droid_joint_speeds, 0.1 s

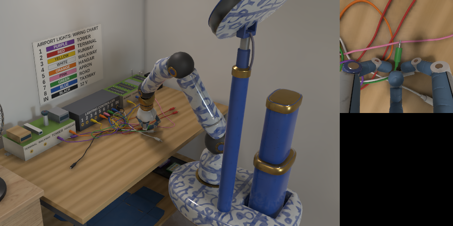R joints -38 25 -50 121 10 31 172, 480 -92 10, 17 -25 -95, -97 11 -20, 21, tips 0 -18 133, 15 9 133, 17 -10 95. Torso joints 394. Base. Camera -513 1217 960, 49 -74 -46, -82 -57 4

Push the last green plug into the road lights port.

[0.00, 0.01, 0.00, 0.00, 0.00, -0.01, 0.00, 0.85, 0.000, 0.000, 0.000, 0.000, 0.000, 0.000, 0.000, 0.000, 0.000, -0.001, 0.000, 0.000, 0.00]
